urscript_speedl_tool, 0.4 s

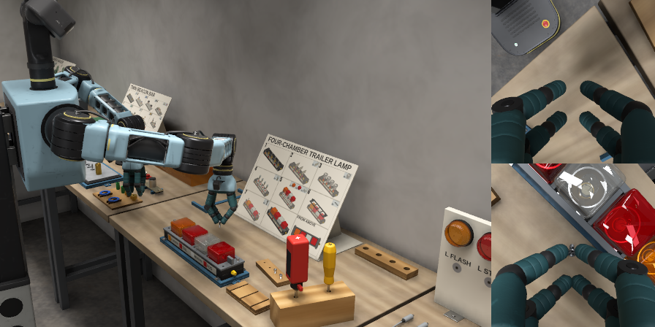R -79 705 1535, -5 98 -21, -99 -2 17, 5, tips 19 -12 131, 19 10 131, -19 5 131, -19 -8 131. L -370 695 1737, 0 100 0, 6 0 100, 13, tips 18 14 131, 19 -15 131, -19 -14 131, -19 15 131. Base. Camera 1666, 0 33 94, 100 1 0

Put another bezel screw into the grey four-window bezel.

speedl(in_tool([-0.117, 0.202, -0.030, -0.02, 0.27, 0.12]), a=5) # right
rq_move(255) # right
set_thumb([0.000, 0.000, 0.000]) # right
set_index([0.000, 0.000, 0.000]) # right
set_middle([0.000, 0.000, 0.000]) # right
set_ring([0.000, 0.000, 0.000]) # right
speedl(in_tool([0.001, 0.001, 0.000, 0.00, 0.00, 0.00]), a=5) # left
rq_move(226) # left
set_thumb([0.000, 0.000, 0.000]) # left
set_index([0.000, 0.000, 0.000]) # left
set_middle([0.000, 0.000, 0.000]) # left
set_ring([0.000, 0.000, 0.000]) # left
set_base([0.000, 0.000, 0.000])
